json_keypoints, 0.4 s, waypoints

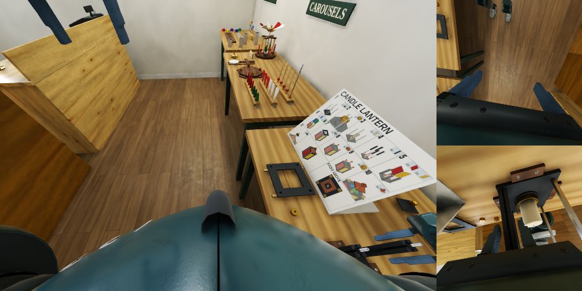R 156 -434 111, -5 70 -71, -100 -7 0, 36. L 462 250 492, 0 0 -100, 0 100 0, 110. Base. Head 0 49. Camera 108 0 566, 66 0 -75, 0 -100 0
{"right": {"points": [162.0, -518.2, 196.5, 183.8, -431.8, 111.3, 127.9, -435.9, 111.3]}, "left": {"points": [461.8, 250.6, 612.4, 461.8, 315.4, 492.3, 461.9, 185.4, 492.5]}, "base": [0.0, 0.0, 0.000], "head": [0.001, 0.848]}

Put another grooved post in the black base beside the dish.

{"right": {"points": [162.0, -522.2, 201.5, 185.6, -435.7, 116.3, 126.0, -440.1, 116.3]}, "left": {"points": [461.8, 250.5, 612.4, 461.8, 315.4, 492.4, 461.8, 185.4, 492.5]}, "base": [0.0, 0.1, 0.000]}
